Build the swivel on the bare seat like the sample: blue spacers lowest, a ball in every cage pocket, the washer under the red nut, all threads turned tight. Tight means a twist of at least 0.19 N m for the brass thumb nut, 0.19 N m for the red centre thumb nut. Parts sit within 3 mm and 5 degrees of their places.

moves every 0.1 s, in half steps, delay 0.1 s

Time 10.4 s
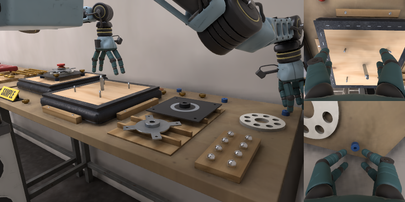C518 R605556407523597493529500596033t519476631i519525631m481525631r481476631e534498360 L453537476500600500580500440112t519566631i519434631m481434631r481566631e376485480

hold
R496498501
hold
R496496501
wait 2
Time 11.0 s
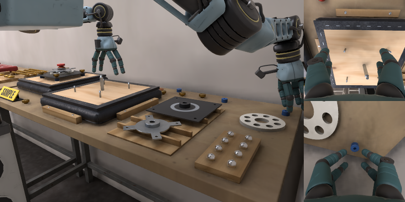C518 R604556407523597493529500596033t519476631i519525631m481525631r481476631e534498360 L453537476500600500580500440112t519566631i519434631m481434631r481566631e376485480

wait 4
R497512499
R497524502499500498500
R497524502
R497516499
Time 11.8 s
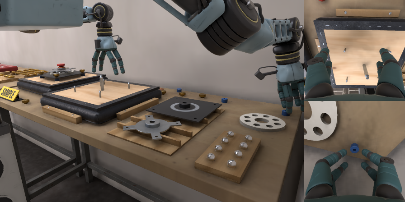C518 R604558408523597493529500596033t519476631i519525631m481525631r481476631e534499361 L453537476500600500580500440112t519566631i519434631m481434631r481566631e376485480

hold
R496502498
hold
hold
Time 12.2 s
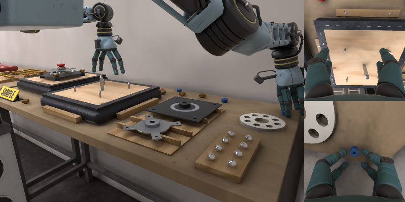C518 R604560408524597493529500596033t519476631i519525631m481525631r481476631e534499361 L453537476500600500580500440112t519566631i519434631m481434631r481566631e376485480

Rt500512500i500488500m500488500r500512500
hold
Rt500504499i500496499m500496499r500504499
Rt500503498i500492497m500493497r500507497
Rt500506497i500487495m500490496r500510496
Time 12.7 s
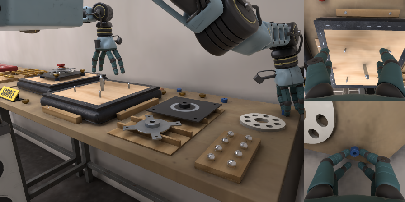C518 R604560408524597493529500596019t519483632i519519632m481516631r481485631e534499362 L453537476500600500580500440112t519566631i519434631m481434631r481566631e376485480

Rt500510497i500484494m500486495r500514495
R497488499t500508498i500488496m500492497r500508497
R494472499t500504499i500494498m500501500r500499500
R472456502m500503501r500497501
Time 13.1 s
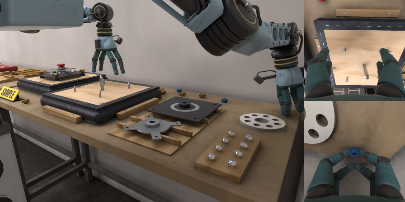C518 R604560408524597493529500596017t519484630i519517631m481507628r481494628e534499361 L453537476500600500580500440112t519566631i519434631m481434631r481566631e376485480

R438444506
R403446511t500505498i500491497m500500501r500500501
R378454516t500506498i500489497m500498499r500502499
R363466519t500507497i500488496m500496498r500504498
